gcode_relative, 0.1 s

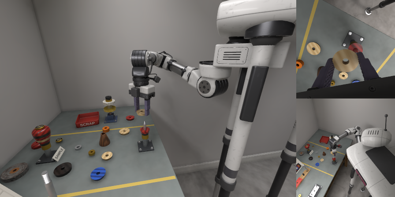R 490 219 171, 1 0 -100, -98 19 -1, 49. Base. Camera 192 670 421, 48 -81 -33, -87 -50 -2

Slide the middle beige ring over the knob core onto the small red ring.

G91 G1 X-5.6 Y4.0 Z-2.8 A-0.1 B-0.1 C0.3 S39.3
